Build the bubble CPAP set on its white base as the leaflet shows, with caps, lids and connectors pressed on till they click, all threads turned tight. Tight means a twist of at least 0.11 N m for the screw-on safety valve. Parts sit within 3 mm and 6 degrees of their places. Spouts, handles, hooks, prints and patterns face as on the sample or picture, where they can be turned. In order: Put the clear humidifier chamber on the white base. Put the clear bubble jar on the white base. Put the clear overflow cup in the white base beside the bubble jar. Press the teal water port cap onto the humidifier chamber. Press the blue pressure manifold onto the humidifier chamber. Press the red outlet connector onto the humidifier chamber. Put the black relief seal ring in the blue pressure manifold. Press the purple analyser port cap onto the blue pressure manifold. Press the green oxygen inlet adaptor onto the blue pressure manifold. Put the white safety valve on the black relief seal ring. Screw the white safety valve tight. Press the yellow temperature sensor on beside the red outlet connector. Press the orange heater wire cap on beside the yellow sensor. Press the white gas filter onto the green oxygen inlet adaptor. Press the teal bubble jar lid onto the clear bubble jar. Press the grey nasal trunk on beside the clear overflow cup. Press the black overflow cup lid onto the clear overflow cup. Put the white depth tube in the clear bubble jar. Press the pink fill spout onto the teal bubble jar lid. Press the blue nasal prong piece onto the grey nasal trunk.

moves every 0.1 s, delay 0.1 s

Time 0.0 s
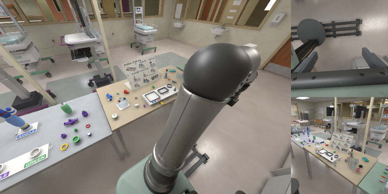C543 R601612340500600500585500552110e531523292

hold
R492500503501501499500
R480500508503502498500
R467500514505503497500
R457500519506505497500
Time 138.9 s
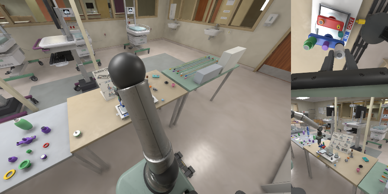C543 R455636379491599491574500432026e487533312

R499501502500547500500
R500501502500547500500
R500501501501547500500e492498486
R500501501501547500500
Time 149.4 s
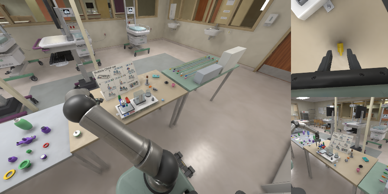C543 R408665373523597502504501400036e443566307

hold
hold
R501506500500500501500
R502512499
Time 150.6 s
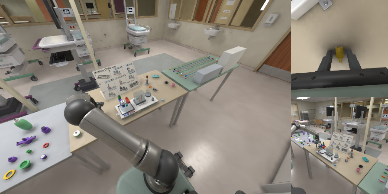C543 R409675373525597501504501400036e439573308

hold
R500500500499500500464
hold
hold
hold
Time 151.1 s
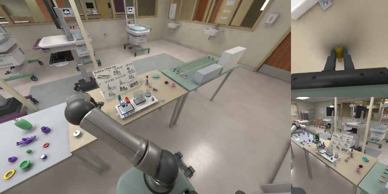C543 R409675373525597501504500400017e439573308

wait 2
R500487500501500501500
R501472501502501503500
R509461504504503508500
R517456507506505514500
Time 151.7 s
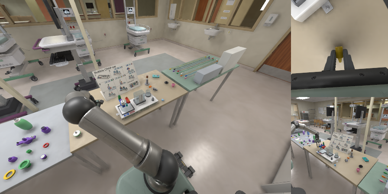C543 R410667373522598503502502400017e441569307

R522453508508505518500
R523453508508505518500
R525454509508506519500
R527456510508507522500
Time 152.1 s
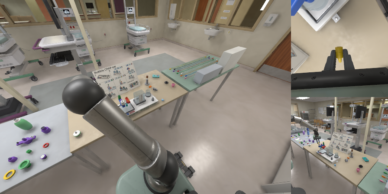C543 R420646377496599514492513401017e458546301

R530461510508507524500
R530467511507506525500
R529475510506506524500
R527482509505505523500
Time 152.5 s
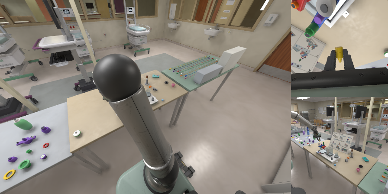C543 R433630381462588527476519405017e485529298

R526487508505504522500
R525491509505504521500
R524494508504504520500
R527497509504504523500
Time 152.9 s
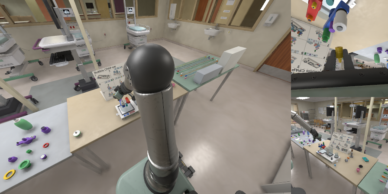C543 R444625385438570536463515408017e502525298

R531500511504503527500
R533508512504503527500
R531517510504503525500e503523555
R523523507503502519500e503526553
